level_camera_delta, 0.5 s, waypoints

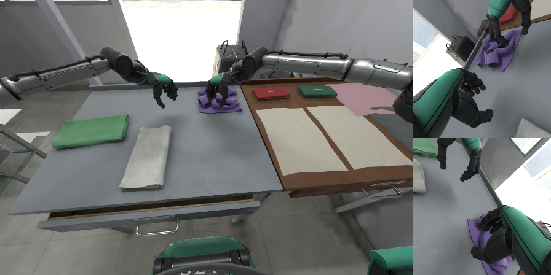R 42 363 487, -5 100 4, -71 -6 71, 41, tips 15 19 124, 21 75 126, 4 75 126, -12 76 122, -27 78 109. L -147 357 474, 4 100 5, -57 7 -82, 42, tips 15 -18 124, 21 -76 126, 4 -76 125, -12 -76 122, -27 -78 110. Base. Head -5 42. Camera 1265, 1 78 63, 100 -1 0

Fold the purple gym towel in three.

R498500500500500500501t500500500i500500500m500500500r500500500l500500500 L499500500500500500499t500501500i500500499m500500500r500499500l500500500 B498404499 E500500
